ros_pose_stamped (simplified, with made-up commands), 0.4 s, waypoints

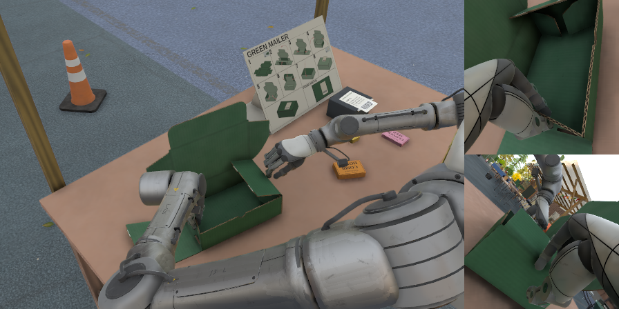R 564 -104 91, 38 46 -80, 19 81 55, 17, tips 13 18 134, 19 57 130, 7 47 80, -11 44 71. L 609 138 46, -10 3 -99, -41 91 7, 0, tips 17 -39 135, 21 -54 134, 7 -48 68, -11 -46 59. Base. Camera 24 559 938, 54 -51 -67, -69 -73 0
right_pose: {position: {x: 0.5638, y: -0.1043, z: 0.0913}, orientation: {x: 0.147, y: 0.939, z: 0.270, w: 0.158}}
right_gripper: {position: 0.0174}
right_thumb: {thumb_x: 0.0133, thumb_y: 0.0185, thumb_z: 0.1342}
right_index: {index_x: 0.0188, index_y: 0.0571, index_z: 0.1304}
right_middle: {middle_x: 0.0068, middle_y: 0.0469, middle_z: 0.0803}
right_ring: {ring_x: -0.0106, ring_y: 0.0435, ring_z: 0.0711}
left_pose: {position: {x: 0.6092, y: 0.1377, z: 0.0461}, orientation: {x: 0.212, y: -0.976, z: -0.026, w: 0.048}}
left_gripper: {position: 0.0000}
left_thumb: {thumb_x: 0.0166, thumb_y: -0.0390, thumb_z: 0.1348}
left_index: {index_x: 0.0208, index_y: -0.0536, index_z: 0.1343}
left_middle: {middle_x: 0.0069, middle_y: -0.0484, middle_z: 0.0680}
left_ring: {ring_x: -0.0106, ring_y: -0.0460, ring_z: 0.0585}
base: {forward: 0.0000, left: 0.0000, turn_left: 0.000}

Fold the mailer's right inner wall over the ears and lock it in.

right_pose: {position: {x: 0.5659, y: -0.0985, z: 0.0951}, orientation: {x: 0.164, y: 0.881, z: 0.411, w: 0.166}}
right_gripper: {position: 0.0472}
right_thumb: {thumb_x: 0.0133, thumb_y: 0.0175, thumb_z: 0.1342}
right_index: {index_x: 0.0144, index_y: 0.1158, index_z: 0.1307}
right_middle: {middle_x: 0.0068, middle_y: 0.0472, middle_z: 0.0799}
right_ring: {ring_x: -0.0106, ring_y: 0.0435, ring_z: 0.0710}
left_pose: {position: {x: 0.6067, y: 0.1385, z: 0.0369}, orientation: {x: 0.214, y: -0.974, z: -0.029, w: 0.060}}
left_thumb: {thumb_x: 0.0190, thumb_y: -0.0589, thumb_z: 0.1282}
left_index: {index_x: 0.0211, index_y: -0.0419, index_z: 0.1286}
left_middle: {middle_x: 0.0069, middle_y: -0.0481, middle_z: 0.0678}
left_ring: {ring_x: -0.0107, ring_y: -0.0468, ring_z: 0.0603}
base: {forward: 0.0000, left: 0.0001, turn_left: 0.000}
